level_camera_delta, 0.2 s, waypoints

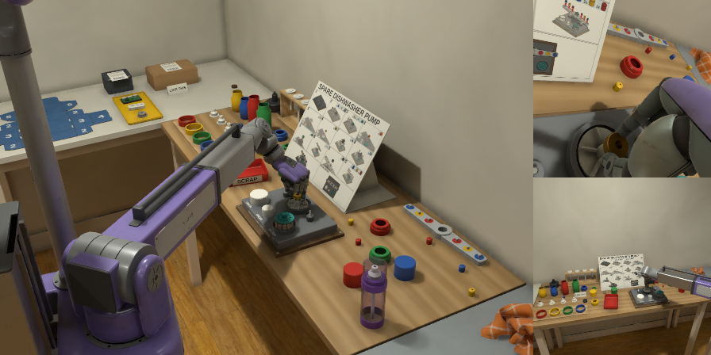R 48 928 1501, 1 100 3, 94 0 -34, 3, tips 16 31 122, 15 65 123, 7 32 70, -8 28 65, -17 31 56. Base. Camera 1856, -2 50 87, 100 5 0

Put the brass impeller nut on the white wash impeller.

R500501501499554501497t502515495i502486497m500500500r500500499l500500501 B500500500
